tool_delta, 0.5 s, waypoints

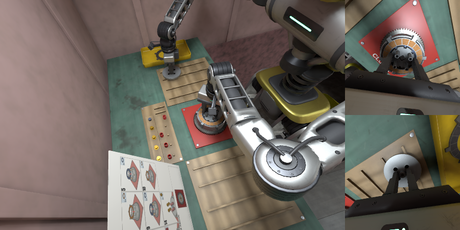R -59 569 653, 0 100 0, 0 0 100, 22. L 106 539 350, 0 100 0, -87 0 49, 53. Base. Camera 599, -8 84 54, 100 9 0

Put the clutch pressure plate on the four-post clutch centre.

R500500500500500500486 L500500500500500500494 B500500500
